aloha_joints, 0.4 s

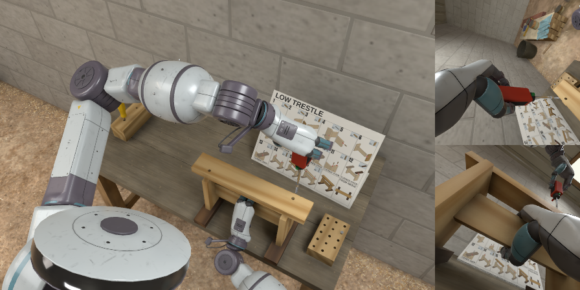R joints 56 34 -72 117 99 71 -83, 660 1 100, 98 6 -19, 19 0 98, 23, tips 22 30 149, 31 80 151, 6 66 151. L joints 136 29 -74 116 79 -61 -7, 623 -148 488, 62 -9 -78, 5 100 -8, 35, tips 21 -27 153, 30 -83 154, 5 -83 154. Torso joints 409. Base. Camera 7 -301 1222, 53 36 -77, 52 -85 -4
[2.372, 0.502, -1.292, 2.029, 1.385, -1.060, -0.128, 0.30, 0.021, -0.027, 0.153, 0.030, -0.083, 0.154, 0.005, -0.083, 0.154, 0.974, 0.592, -1.253, 2.045, 1.726, 1.243, -1.443, 0.19, 0.022, 0.030, 0.149, 0.031, 0.080, 0.151, 0.006, 0.066, 0.151, 0.409, 0.000, 0.000, 0.000]

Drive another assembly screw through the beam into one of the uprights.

[2.359, 0.508, -1.302, 2.043, 1.370, -1.058, -0.120, 0.17, 0.023, -0.056, 0.145, 0.029, -0.065, 0.149, 0.007, -0.072, 0.149, 0.973, 0.592, -1.252, 2.049, 1.738, 1.241, -1.458, 0.06, 0.026, 0.071, 0.135, 0.030, 0.066, 0.148, 0.007, 0.060, 0.149, 0.409, 0.000, 0.000, 0.000]
